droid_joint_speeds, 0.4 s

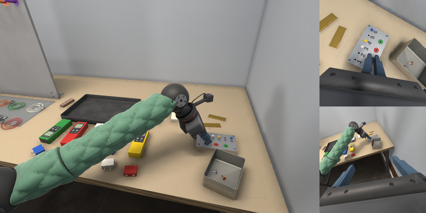R joints -1 26 -13 139 -136 68 -10, 572 -109 276, 57 66 -49, 74 -67 -3, 110. L joints 21 6 4 86 19 -75 154, 898 298 39, 53 -21 -82, -37 -93 0, 9. Torso joints 845. Camera 559 -88 479, 33 79 -52, 92 -40 -3

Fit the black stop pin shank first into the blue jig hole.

[0.00, 0.00, 0.00, 0.00, 0.00, 0.00, 0.00, 0.00, -0.01, 0.00, 0.00, -0.02, 0.00, 0.03, -0.01, 0.94, 0.000]
